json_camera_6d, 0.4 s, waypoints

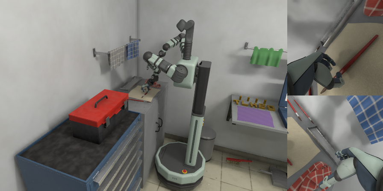R 88 -272 2034, -1 90 44, -94 -17 31, 81, tips 13 -10 103, 18 89 104, 3 90 105, -11 90 102. L 16 -30 1926, -1 90 44, 92 18 -34, 14, tips 14 -21 90, 14 -57 91, 5 -37 62, -9 -34 56. Base. Camera 1734, 2 -90 -44
{"right": {"position": [0.088, -0.272, 2.034], "rotation": [-0.353, 0.404, -0.844, -0.936, -0.166, 0.311], "gripper": 0.081, "thumb": [0.013, -0.010, 0.103], "index": [0.018, 0.089, 0.104], "middle": [0.003, 0.090, 0.105], "ring": [-0.011, 0.090, 0.102]}, "left": {"position": [0.016, -0.030, 1.926], "rotation": [0.382, -0.398, 0.834, 0.924, 0.179, -0.338], "gripper": 0.014, "thumb": [0.014, -0.021, 0.090], "index": [0.014, -0.057, 0.091], "middle": [0.005, -0.037, 0.062], "ring": [-0.009, -0.034, 0.056]}, "base": [0.000, 0.000, 0.000]}

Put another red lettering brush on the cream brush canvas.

{"right": {"position": [0.087, -0.272, 2.033], "rotation": [-0.353, 0.404, -0.844, -0.936, -0.166, 0.312], "gripper": 0.081, "thumb": [0.013, -0.010, 0.103], "index": [0.018, 0.089, 0.104], "middle": [0.003, 0.090, 0.105], "ring": [-0.011, 0.090, 0.102]}, "left": {"position": [-0.069, -0.045, 1.883], "rotation": [0.390, -0.394, 0.832, 0.921, 0.180, -0.347], "gripper": 0.014, "thumb": [0.014, -0.021, 0.090], "index": [0.014, -0.058, 0.091], "middle": [0.005, -0.037, 0.062], "ring": [-0.009, -0.033, 0.055]}, "base": [0.000, 0.000, 0.000]}
